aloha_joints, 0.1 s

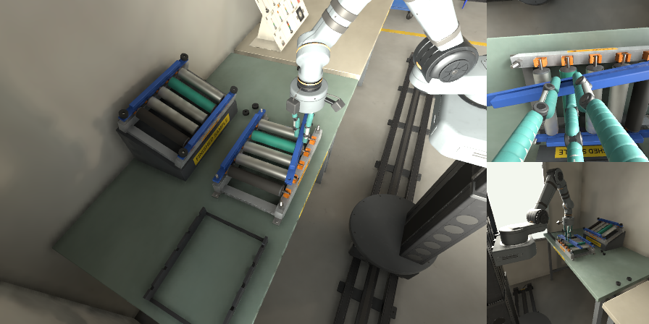R joints -21 -7 29 120 -9 36 -20, 489 207 139, 0 0 -100, -62 78 0, 25. Torso joints 866. Base. Camera 334 792 799, 34 -49 -80, -88 -46 -10
[-0.369, -0.119, 0.509, 2.093, -0.164, 0.629, -0.346, 0.20, 0.866, 0.000, 0.000, 0.000]

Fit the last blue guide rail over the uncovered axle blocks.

[-0.460, -0.118, 0.524, 2.057, -0.158, 0.647, -0.155, 0.13, 0.866, 0.000, 0.000, 0.000]
